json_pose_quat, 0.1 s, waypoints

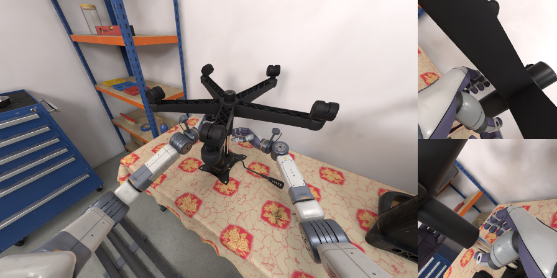R 724 -36 900, -2 99 -12, 100 3 6, 47, tips 15 15 125, 21 78 126, 4 77 125, -12 78 122, -27 79 109. L 705 31 998, 32 -95 5, -95 -32 -5, 66, tips 15 -6 124, 21 -87 125, 4 -87 125, -12 -87 122, -28 -89 109. Base. Head 8 38. Camera 136 12 1325, 78 11 -62, 14 -99 0
{"right": {"position": [0.724, -0.036, 0.900], "rotation": [0.460, -0.509, -0.549, -0.477], "gripper": 0.047, "thumb": [0.015, 0.015, 0.125], "index": [0.021, 0.078, 0.126], "middle": [0.004, 0.077, 0.125], "ring": [-0.012, 0.078, 0.122], "little": [-0.027, 0.079, 0.109]}, "left": {"position": [0.705, 0.031, 0.998], "rotation": [0.408, 0.551, -0.416, 0.598], "gripper": 0.066, "thumb": [0.015, -0.006, 0.124], "index": [0.021, -0.087, 0.125], "middle": [0.004, -0.087, 0.125], "ring": [-0.012, -0.087, 0.122], "little": [-0.028, -0.089, 0.109]}, "base": [0.000, 0.000, 0.000], "head": [0.139, 0.663]}

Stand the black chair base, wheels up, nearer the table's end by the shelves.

{"right": {"position": [0.726, -0.004, 0.899], "rotation": [0.457, -0.507, -0.551, -0.480], "gripper": 0.040, "thumb": [0.015, 0.022, 0.124], "index": [0.021, 0.074, 0.125], "middle": [0.004, 0.076, 0.125], "ring": [-0.012, 0.072, 0.122], "little": [-0.027, 0.074, 0.109]}, "left": {"position": [0.718, 0.003, 1.008], "rotation": [0.404, 0.553, -0.413, 0.600], "gripper": 0.055, "thumb": [0.015, -0.011, 0.124], "index": [0.021, -0.085, 0.125], "middle": [0.004, -0.086, 0.125], "ring": [-0.012, -0.082, 0.122], "little": [-0.028, -0.084, 0.109]}, "head": [0.141, 0.664]}
